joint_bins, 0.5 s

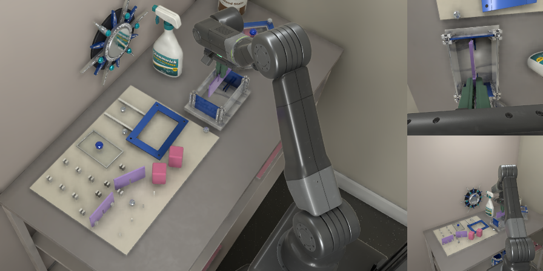R joints 27 51 67 -3 60 63, 569 -340 160, 0 -6 -100, 100 3 0, 3. Torso joints 537. Base. Camera 78 642 1445, 26 -49 -83, -82 -57 8

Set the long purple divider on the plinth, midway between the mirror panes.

128 132 130 128 122 128 1 128 128 128 128
